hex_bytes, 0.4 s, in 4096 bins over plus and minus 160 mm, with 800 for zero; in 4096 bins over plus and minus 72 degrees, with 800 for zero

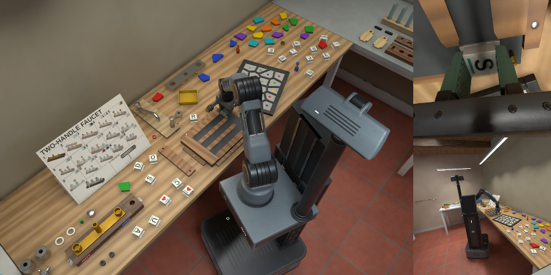R 81 1387 1135, 0 100 0, -73 0 68, 33. Base. Camera 1419, -1 82 57, 100 1 0

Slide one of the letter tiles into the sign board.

9717F47FE800800800C61800800800
